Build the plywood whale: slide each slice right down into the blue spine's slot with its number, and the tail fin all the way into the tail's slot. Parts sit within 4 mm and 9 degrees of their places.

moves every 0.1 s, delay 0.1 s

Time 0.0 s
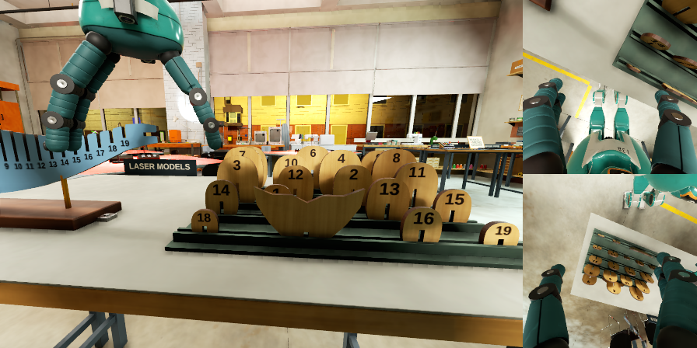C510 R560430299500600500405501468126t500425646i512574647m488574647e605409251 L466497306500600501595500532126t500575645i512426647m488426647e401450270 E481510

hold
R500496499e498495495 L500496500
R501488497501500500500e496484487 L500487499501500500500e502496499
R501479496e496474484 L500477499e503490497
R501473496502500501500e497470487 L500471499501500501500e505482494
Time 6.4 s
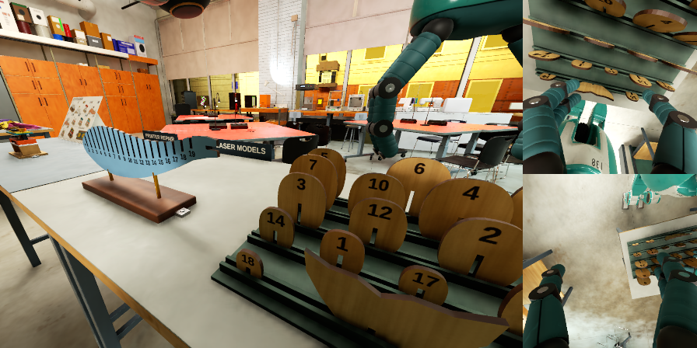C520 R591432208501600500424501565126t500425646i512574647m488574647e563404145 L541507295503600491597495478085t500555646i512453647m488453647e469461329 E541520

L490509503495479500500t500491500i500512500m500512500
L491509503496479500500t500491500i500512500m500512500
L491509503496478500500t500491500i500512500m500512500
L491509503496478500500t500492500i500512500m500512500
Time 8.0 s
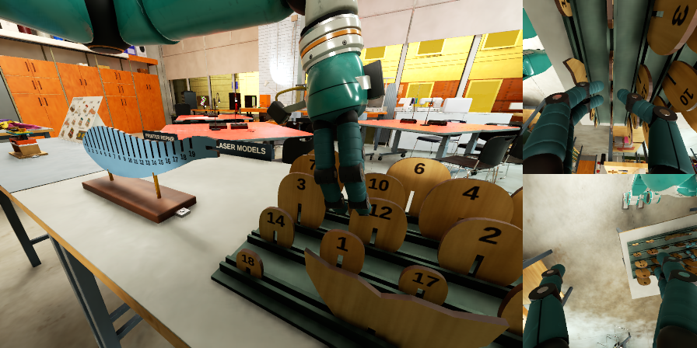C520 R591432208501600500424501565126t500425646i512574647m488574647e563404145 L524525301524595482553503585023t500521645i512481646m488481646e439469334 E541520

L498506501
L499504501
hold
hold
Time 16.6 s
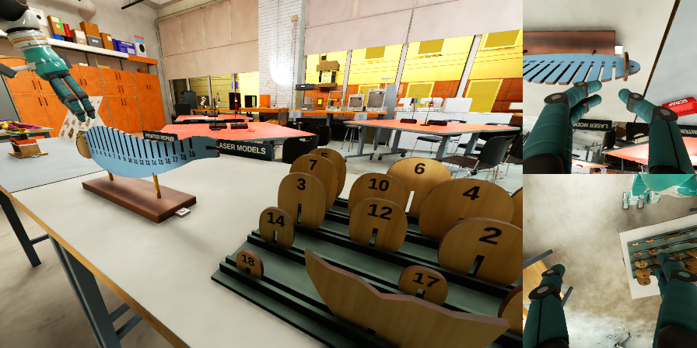C520 R591432208501600500424501565126t500425646i512574647m488574647e563404145 L383504383522595522418506557024t500521645i512480647m488480646e381442298 E541520

L559494472500511500500i500499500
L560499472499512500500
L561500472499513499500
L561501472500514499500
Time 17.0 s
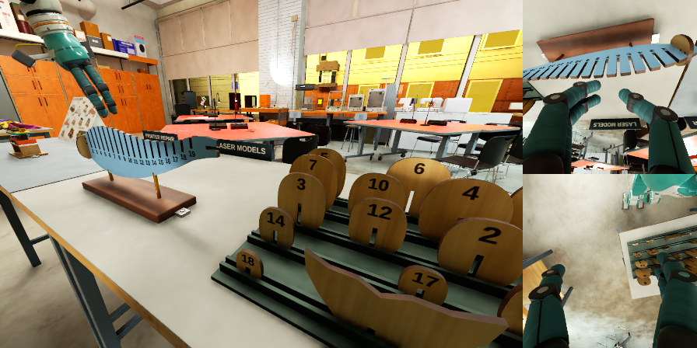C520 R591432208501600500424501565126t500425646i512574647m488574647e563404145 L411502370525595517430505572025t500521645i512479647m488479647e377436288 E541520

L560500472500515499500e500501500
L560500472499515499500e501504506
L561500472499516500500e504505512
L560500473500516500500t500501501
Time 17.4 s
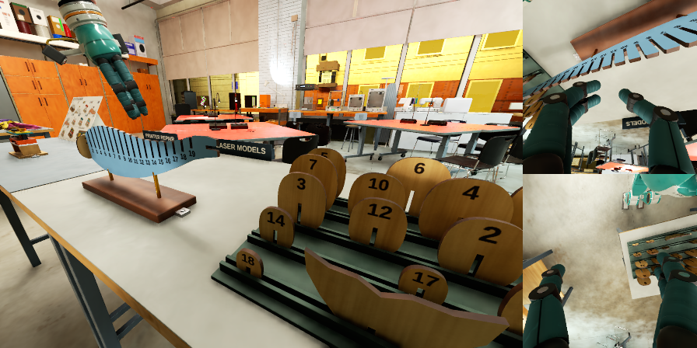C520 R591432208501600500424501565126t500425646i512574647m488574647e563404145 L437501358528595511448505585025t500521645i512479647m488479647e378437290 E541520

L560501473500517499500
L560500472500517499500
L559500472500517500500
L560500472500517500500
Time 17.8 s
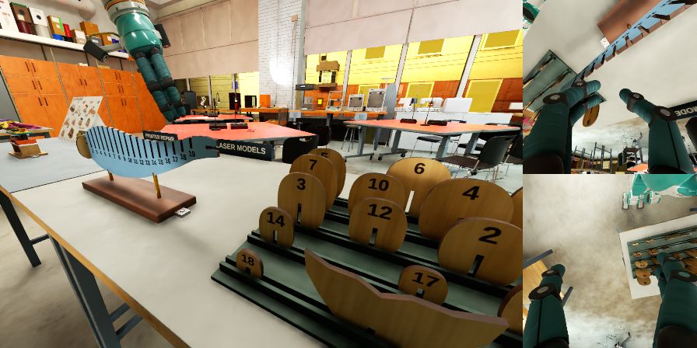C520 R591432208501600500424501565126t500425646i512574647m488574647e563404145 L463501345530595505471504596026t500522646i512479647m488479647e384441301 E541520

L560500473500517499500
L560500473500517499500
L560500473500517500500e543519540
L560499473500516500500e548516537
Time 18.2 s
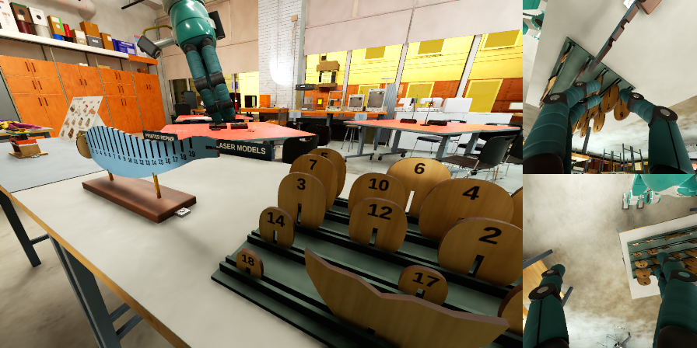C520 R591433208501600500424501565126t500425646i512574647m488574647e563404145 L489502333530595497496504600026t500522646i512479647m488479647e398449318 E541520

L561499473500516500500e554513533
L561501472500516500500e559514529
L561499472500515499500
L560500472500514500500
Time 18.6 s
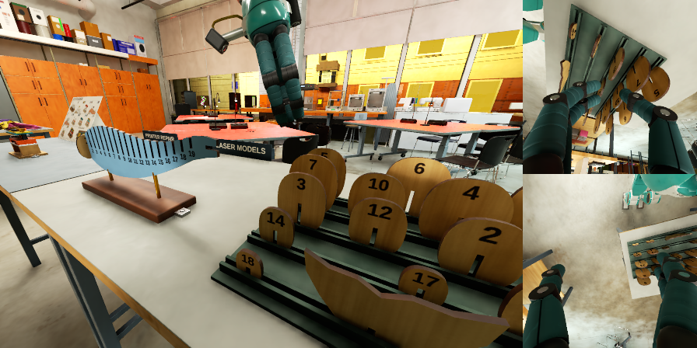C520 R591432208501600500424501565126t500425646i512574647m488574647e563404145 L515501321528595491519504598026t500522646i512479647m488479647e424454330 E541520

L560500472500514500500
L560500472500514499500
L560502472500512499500
L560504472500511500500
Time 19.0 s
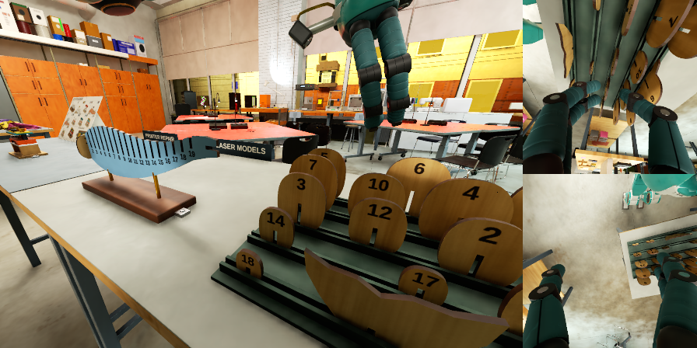C520 R591432208501600500424501565126t500425646i512574647m488574647e563404145 L541501309526595485538504592026t500522646i512479647m488479647e453458332 E541520

L557514473500510500500
L551525476501509499500
L535534483501506499500
L519536491500503499500
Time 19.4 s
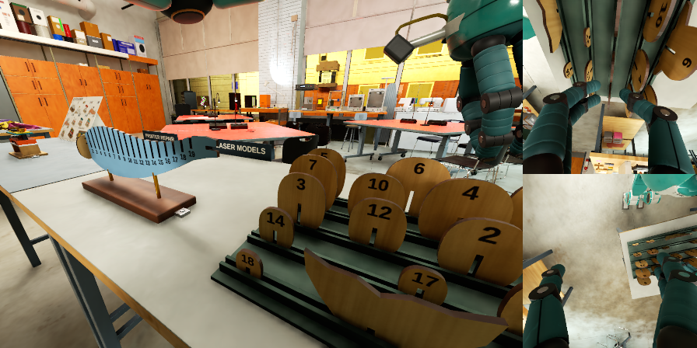C520 R591433208501600500424501565126t500425646i512574647m488574647e563404145 L562511299523596482550504586026t500522646i512479647m488479647e476463327 E541520

L507531497
L501521499
L500511500
L500506500
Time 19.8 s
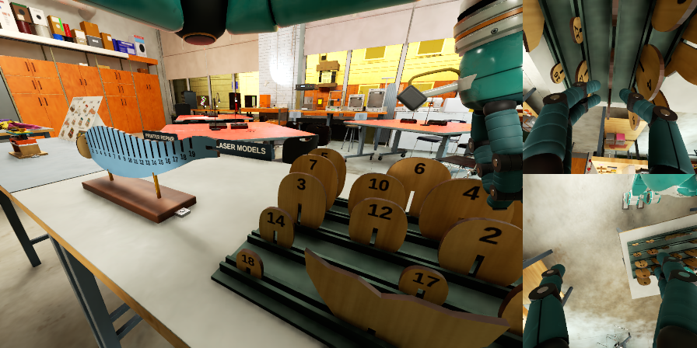C520 R591432208501600500424501565126t500425646i512574647m488574647e563404145 L564520298524595482551504586026t500522646i512479647m488479647e477469326 E541520

hold
L499501500
hold
hold
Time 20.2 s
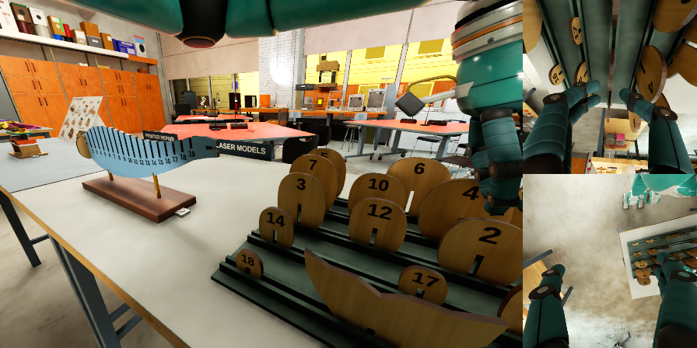C520 R591432208501600500424501565126t500425646i512574647m488574647e563404145 L564521298524595482551504586026t500522646i512479647m488479647e477469326 E541520

hold
L500508500500501499500t500494500i500506500m500505500
L500516500
L499518500t500494500m500505500
L500514499t500494500i500506500m500505500
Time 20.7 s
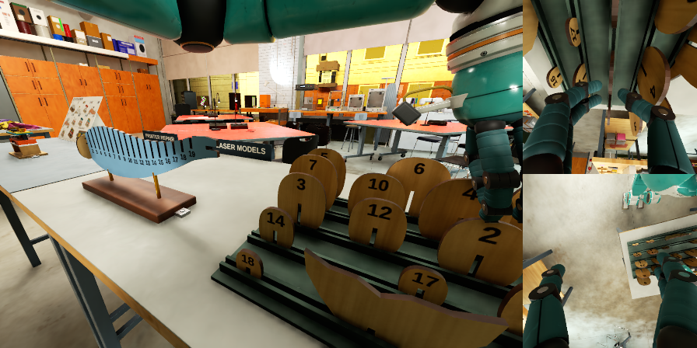C520 R591433208501600500424501565126t500425646i512574647m488574647e563404145 L564525298524595482552503586018t500518646i512483647m488483647e476472326 E541520

L500510499t500494500i500506500m500505500
L500507500t500494500i500506500m500505500
L500504500t500494500i500506500m500505500
L500502500t500494500i500506500m500505500
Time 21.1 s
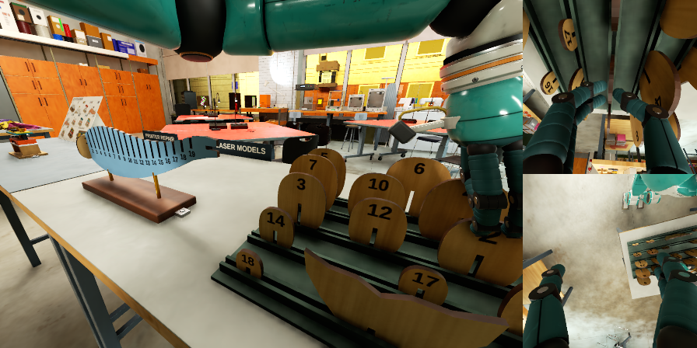C520 R591432208501600500424501565126t500425646i512574647m488574647e563404145 L564529298524595482552503586006t500511646i512489647m488488647e476474326 E541520

Lt500499499i500501499m500505500
Lt500494497i500505497m500504498
L500500500t500484492i500513494m500511495
L500498500t500475486i500520491m500517491
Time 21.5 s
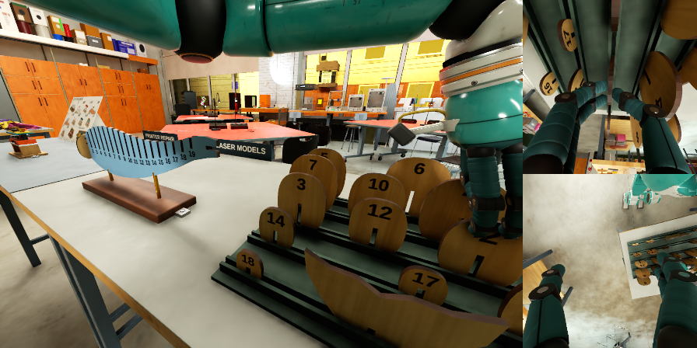C520 R591433208501600500424501565126t500425646i512574647m488574647e563404145 L564529298524595482552503586002t500510646i512491647m488491647e476474326 E541520

L500490500t500474484i500521489m500519490
L500480500e500485501
L498465501t500475485
L493454504
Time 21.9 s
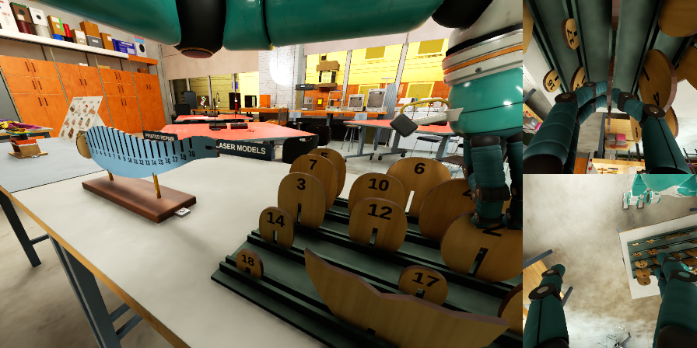C520 R591432208501600500424501565126t500425646i512574647m488574647e563404145 L563523298524595482552503586000t500508645i512491647m488491646e476468327 E541520

L478447511500498500500
L461450519500495500500
L445464526500491500500
L436479530500488500500
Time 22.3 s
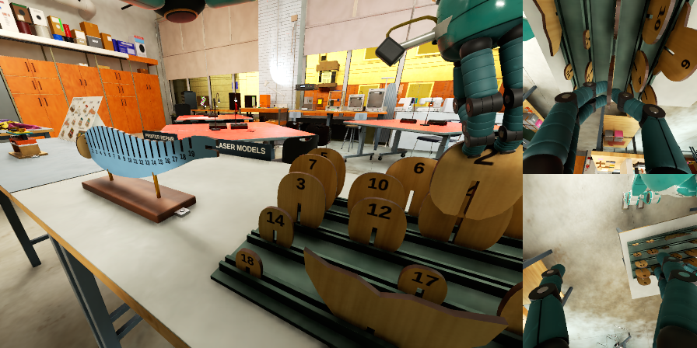C520 R591432208501600500424501565126t500425646i512574647m488574647e563404145 L554504302525595483549503587000t500508645i512491647m488491646e467460330 E541520

L432489531499486501500
L432492531499485501500
L432493531500484501500
L432493532500482501500
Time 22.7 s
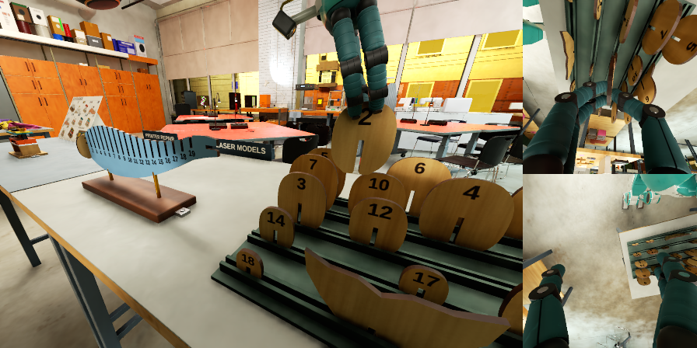C520 R591432208501600500424501565126t500425646i512574647m488574647e563404145 L523497317529595489527503596000t500508645i512491647m488491646e428454331 E541520

L431493532499481501500
L432493531499481500500
L432492531500480500500
L432492532500479501500
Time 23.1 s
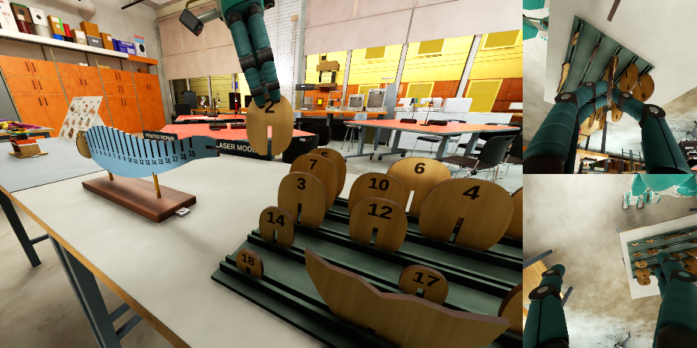C520 R591432208501600500424501565126t500425646i512574647m488574647e563404145 L493494331531595497499504600000t500508645i512491647m488491646e399447318 E541520

L432492532500479501500
L432493532500479501500
L431493532500479501500e471486459
L432492531500479501500
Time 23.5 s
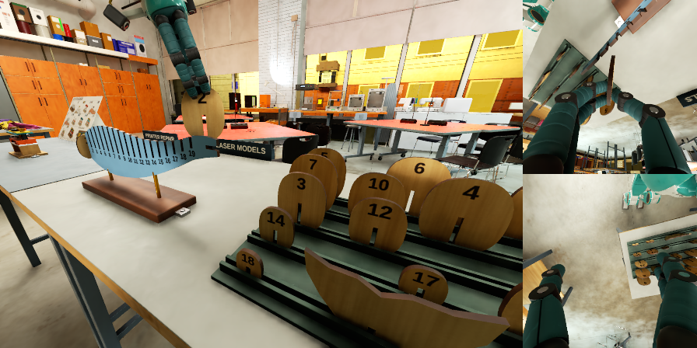C520 R591432208501600500424501565126t500425646i512574647m488574647e563404145 L464491345530595506468504595000t500508645i512491647m488491646e382439299 E541520

L433492531500480500500
L432493532499480501500
L433493532499481501500
L433492532500481501500e495499490
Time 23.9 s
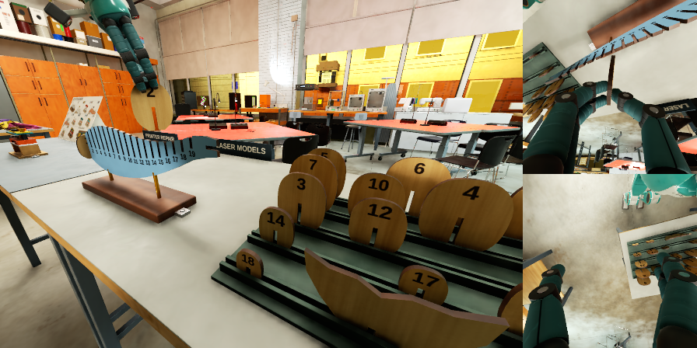C520 R591432208501600500424501565126t500425646i512574647m488574647e563404145 L434488359527595513442505581000t500508645i512491647m488491646e377436288 E541520

L432492531501482501500e497502496
L432493531501484501500
L433494532500486501500
L435494532500487500500
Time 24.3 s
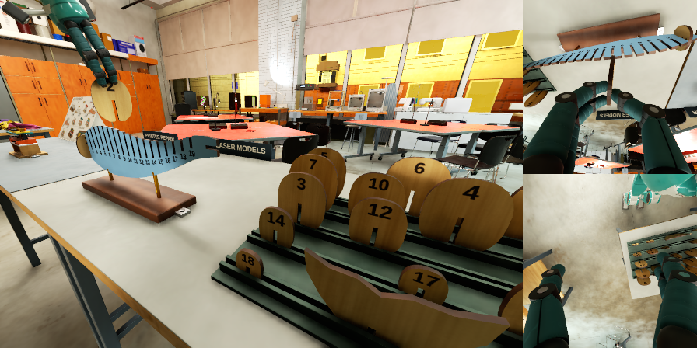C520 R591432208501600500424501565126t500425646i512574647m488574647e563404145 L405485372523595520423505564000t500508645i512491647m488491646e377437289 E541520

L443499528500489501500t500476486m500520490
L454504522500493501500
L471509514500496501500
L485512508
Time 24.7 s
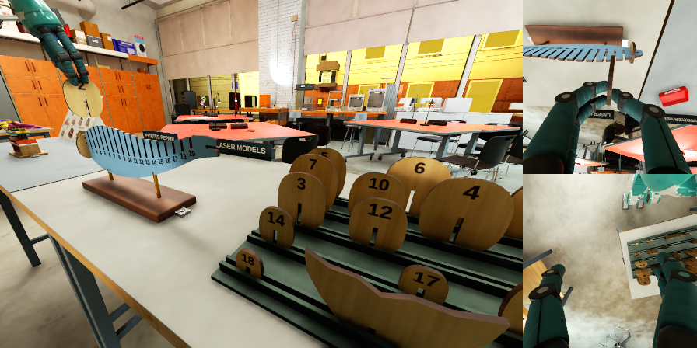C520 R591432208501600500424501565126t500425646i512574647m488574647e563404145 L382485383520595522415506553000t500508645i512491647m488491646e381440297 E541520

L495511503
L499507501
L501504500
L500502500
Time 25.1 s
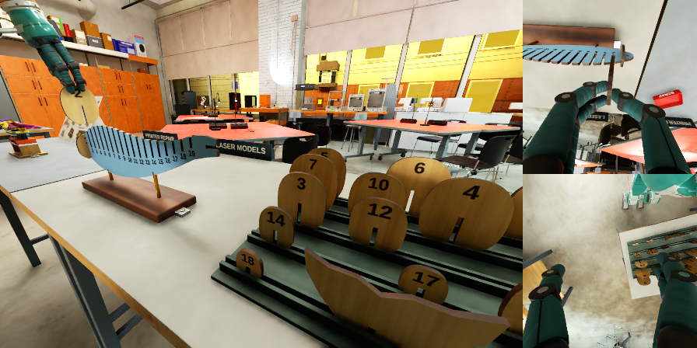C520 R591432208501600500424501565126t500425646i512574647m488574647e563404145 L380489384519596522415505552000t500508645i512491647m488491646e381440298 E541520

L500501500
hold
hold
L499505500500499498500
L498510499501498497500
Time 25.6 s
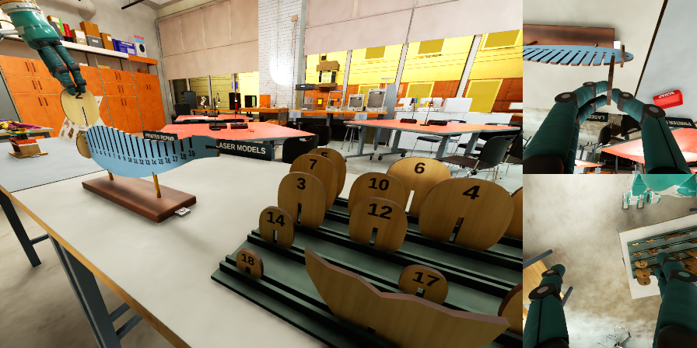C520 R591432208501600500424501565126t500425646i512574647m488574647e563404145 L380489384519596522415505552000t500508645i512491647m488491646e381441298 E541520

L498516499501499497500
L499520499
L500523500
L501522500
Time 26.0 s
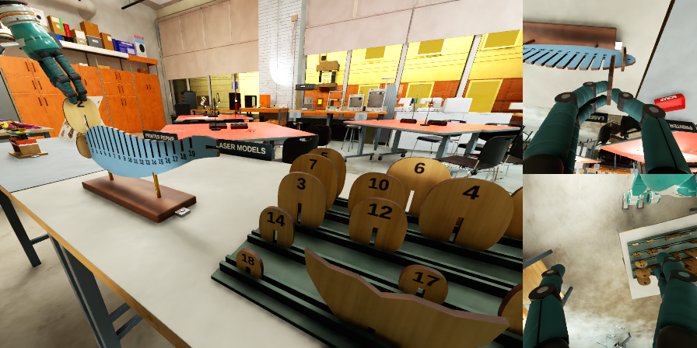C520 R591432208501600500424501565126t500425646i512574647m488574647e563404145 L379497384522595523414507551000t500508645i512491647m488491646e381441297 E541520

L500517500
L499513500
L500511500
L500510500
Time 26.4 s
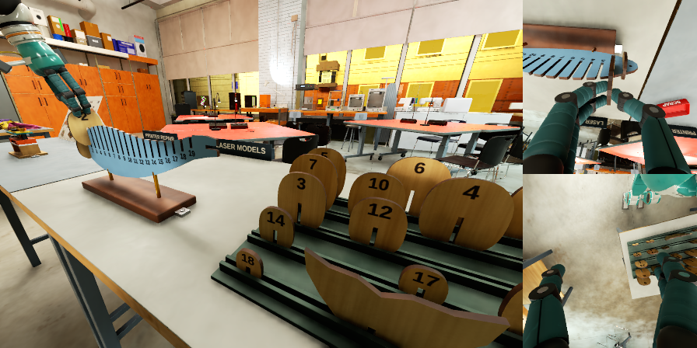C520 R591432208501600500424501565126t500425646i512574647m488574647e563404145 L379504384522595523414507551000t500508645i512492646m488491646e381441297 E541520

L500511500
L500512500
L500512500
L500511500
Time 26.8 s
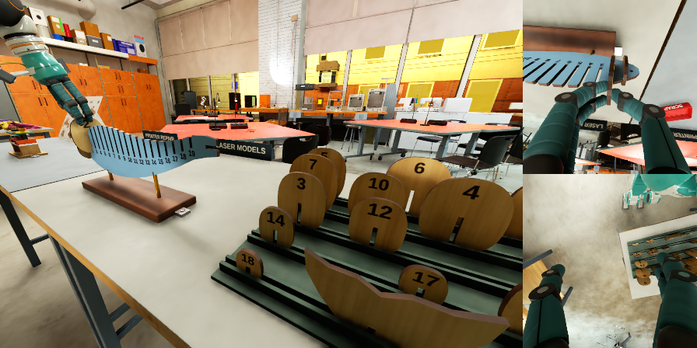C520 R591432208501600500424501565126t500425646i512574647m488574647e563404145 L379508384522595523414507551000t500508645i512491646m488491646e381442298 E541520

L500509500
L500506500i500521490m500521489
hold
hold
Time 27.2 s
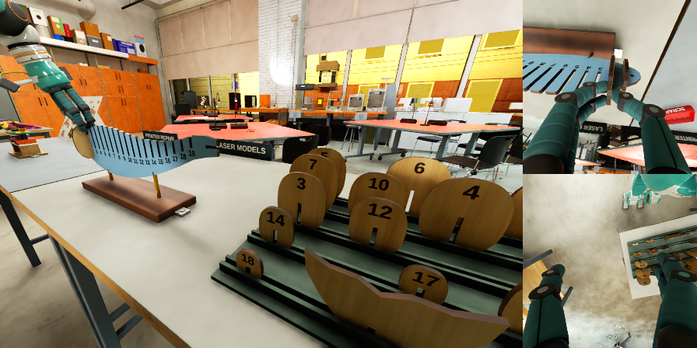C520 R591432208501600500424501565126t500425646i512574647m488574647e563404145 L379512384522595523414507551000t500508645i512491647m488491646e381442298 E541520

L500500500
hold
Lt500482491i500516493m500516492
L500501500t500494497i500506498m500506498
Lt500501500i500499500m500499500
Lt500502500i500498500m500498500
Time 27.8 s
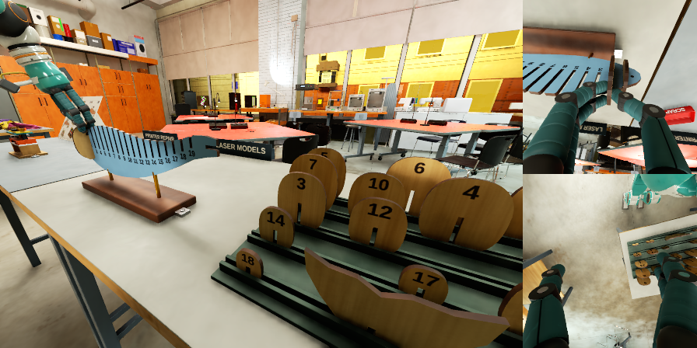C520 R591432208501600500424501565126t500425646i512574647m488574647e563404145 L379512384522595523414507551001t500509645i512491647m488491646e381442299 E541520

L500499500t500502500i500497500m500497500
L501492500t500503500i500496500m500496500
L503483499500502500500t500512500i500489500m500489500e497500496
L512476495500504501500t500510500i500491500m500491500
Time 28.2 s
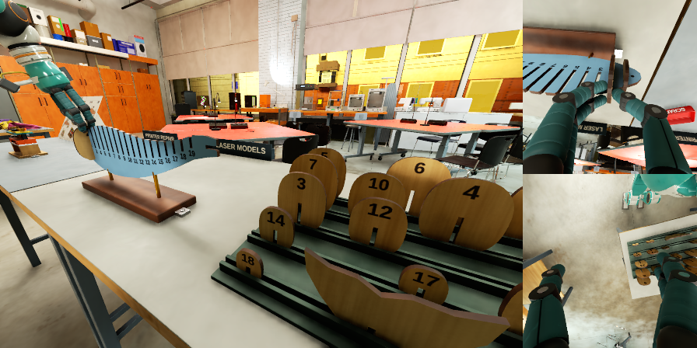C520 R591432208501600500424501565126t500425646i512574647m488574647e563404145 L380510384522595523414507551008t500512646i512487647m488487647e380442298 E541520

L525474490500507501500
L540480483499511501500
L551489478499514502500
L557496476500516502500
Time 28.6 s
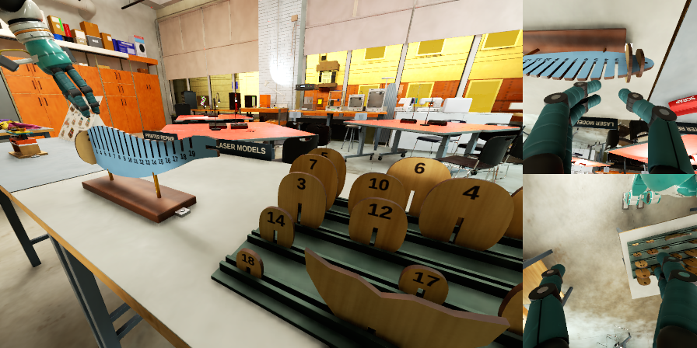C520 R591432208501600500424501565126t500425646i512574647m488574647e563404145 L393501379523595520422506562025t500522646i512479647m488479647e378438292 E541520

L558500476500518502500e496498493
L557502476499520501500e498502499
L558502476499521501500e502502505
L558503476499521502500e505503509
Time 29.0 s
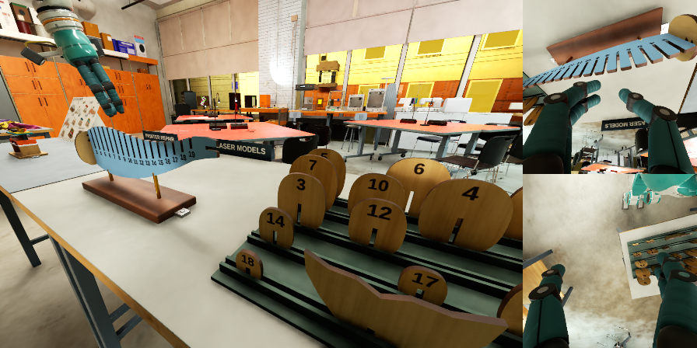C520 R591433208501600500424501565126t500425646i512574647m488574647e563404145 L417501368525596514441504581025t500522646i512479647m488479647e378438291 E541520

L558501476500522502500
L558501476500523502500
L557502476499523502500
L557503476499523503500
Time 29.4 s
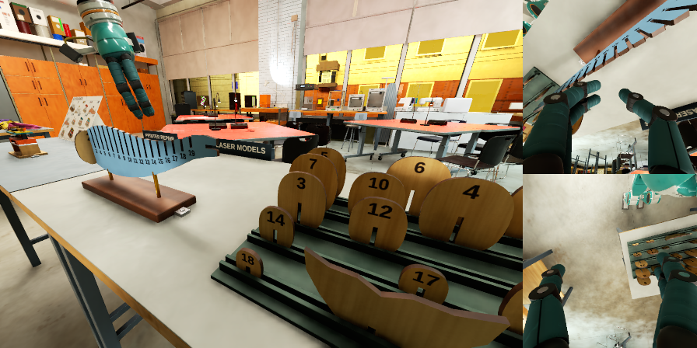C520 R591432208501600500424501565126t500425646i512574647m488574647e563404145 L442501357524597506471502596025t500522646i512479647m488479647e382440298 E541520

L558502476499523502500
L558502476500522502500
L558502476500522502500
L558502476499521502500e538514536
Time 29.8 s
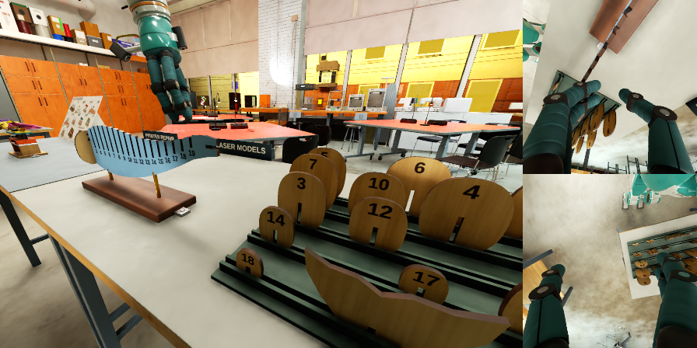C520 R591432208501600500424501565126t500425646i512574647m488574647e563404145 L464502348521598499500501600025t500522646i512479647m488479647e389444308 E541520

L558502476499520502500
L558501476500519502500
L557503476500517502500
L557507476500515501500
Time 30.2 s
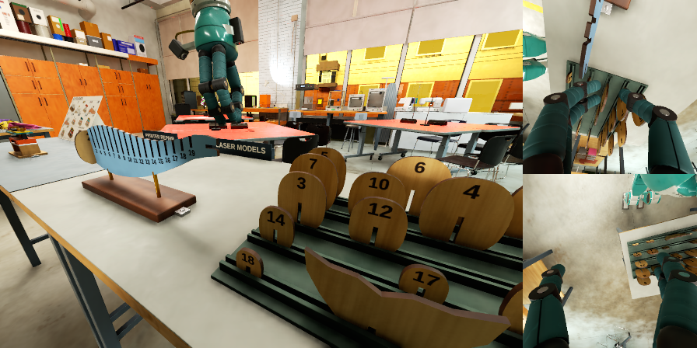C520 R591432208501600500424501565126t500425646i512574647m488574647e563404145 L492503336515599492533503594025t500522646i512479647m488479647e413451326 E541520

L555512477500514501500
L544519482500510501500
L530525487500506501500
L514523493500503500500
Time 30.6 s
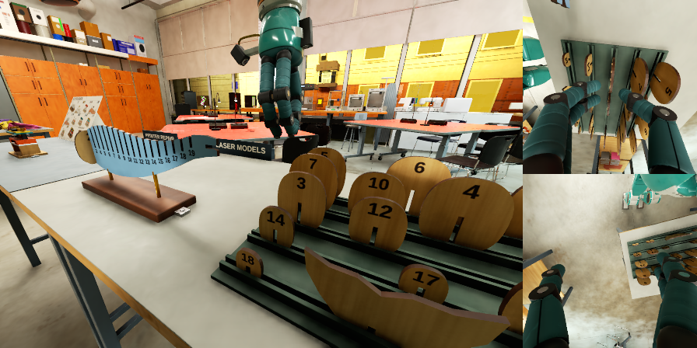C520 R591432208501600500424501565126t500425646i512574647m488574647e563404145 L511508328511599490548504588025t500522646i512479647m488479647e430456332 E541520

L504518498
L500511500
L500505500
L500502500
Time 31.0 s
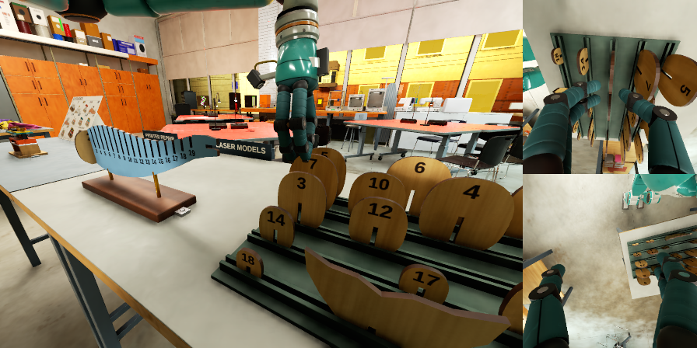C520 R591432208501600500424501565126t500425646i512574647m488574647e563404145 L515516326511599490550504586025t500522646i512479647m488479647e434460333 E541520

hold
hold
hold
L501508500500501499500t500494500i500506500m500505500
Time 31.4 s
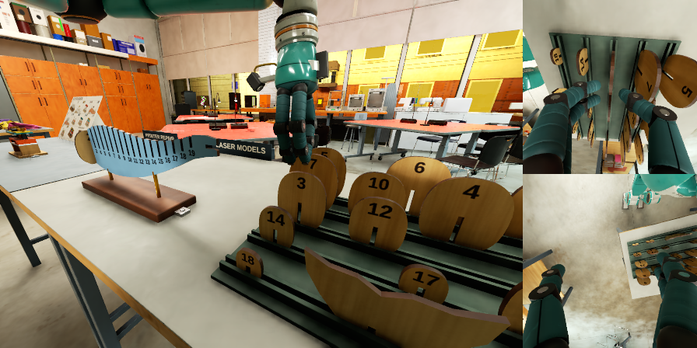C520 R591432208501600500424501565126t500425646i512574647m488574647e563404145 L515516326511599490550504586025t500522646i512479647m488479647e434460333 E541520

L501517500
L501520500500501499500i500506500m500505500e500505500
L501516500t500494500i500507500m500505500
L500510500t500495500i500506500m500505500
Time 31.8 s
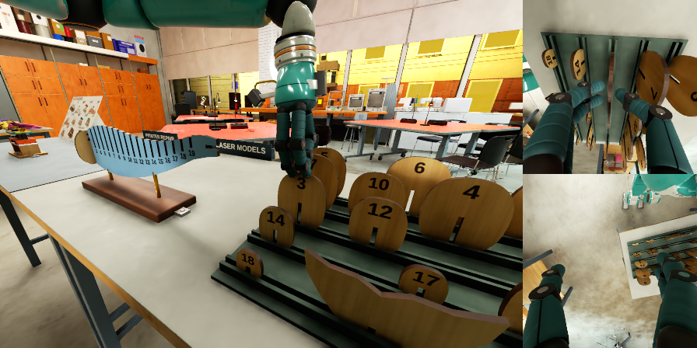C520 R591432208501600500424501565126t500425646i512574647m488574647e563404144 L515523326512599489552503586013t500515646i512486647m488484647e433463333 E541520

L499507500t500495500i500506499m500505500
L500503500t500494500i500507499m500505500
L500502500t500494500i500506500m500505500
Lt500500499i500501500m500505500
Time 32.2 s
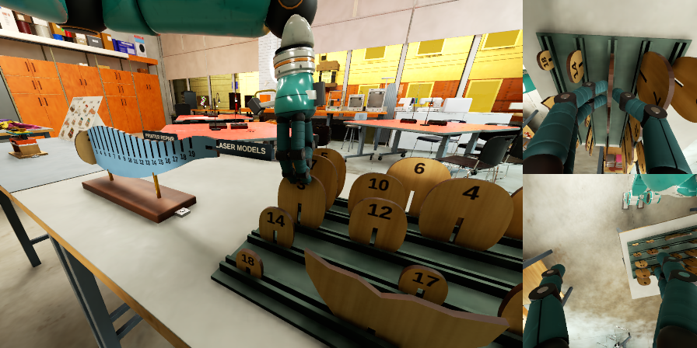C520 R591432208501600500424501565126t500425646i512574647m488574647e563404145 L515525326512599490552503586003t500510646i512491648m488490647e433463333 E541520

Lt500498499i500503499m500501500
L500500500t500488494i500510495m500507496
L500498500t500478489i500517492m500514493
L500491500t500472484i500522489m500519490
L499483500t500474485
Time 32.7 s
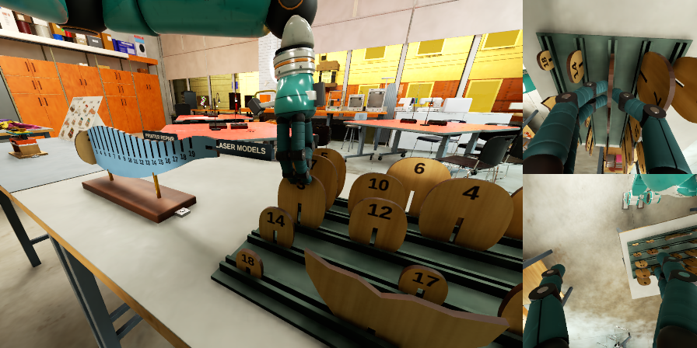C520 R591432208501600500424501565126t500425646i512574647m488574647e563404145 L515525326512599489551503586000t500509645i512491647m488491646e433463333 E541520

L497471501500498500500i500522488m500519490
L492461504500495500500
L477458510500491500500
L462461516500487500500
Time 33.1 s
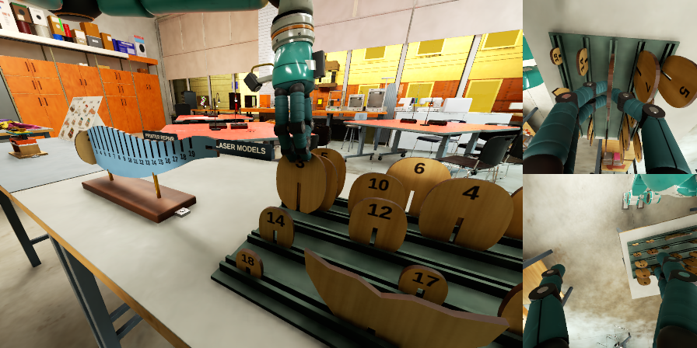C520 R591432208501600500424501565126t500425646i512574647m488574647e563404145 L514514327513599490548503587000t500508645i512491647m488491646e431458332 E541520

L450469521500484500500
L445477524499482501500
L443483524499481501500
L443484525499480500500
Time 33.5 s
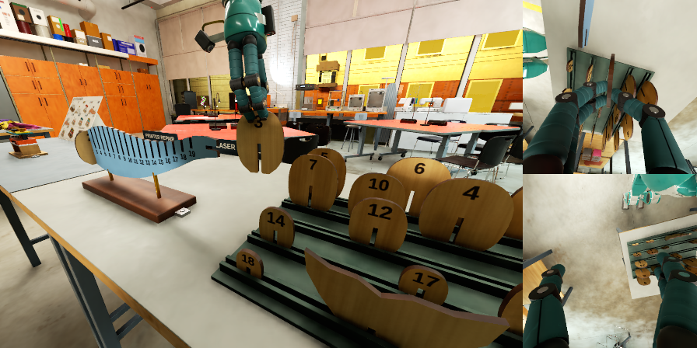C520 R591432208501600500424501565126t500425646i512574647m488574647e563404145 L491499336515599493524503597000t500508645i512491647m488491646e407450323 E541520

L442485524499479500500
L442484524500478501500
L443485524500477501500
L443485525499476500500
